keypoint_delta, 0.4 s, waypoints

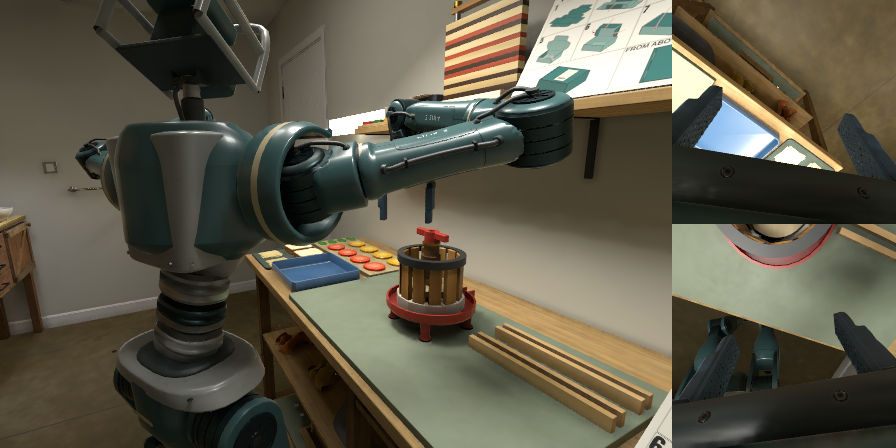R 146 139 750, 1 100 1, 86 -1 -51, 90. L -381 108 1062, 0 100 0, -82 0 57, 110. Base. Camera 461, 0 20 98, 100 2 0

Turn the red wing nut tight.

R495500493498501498498501498 L500500500 B500500500
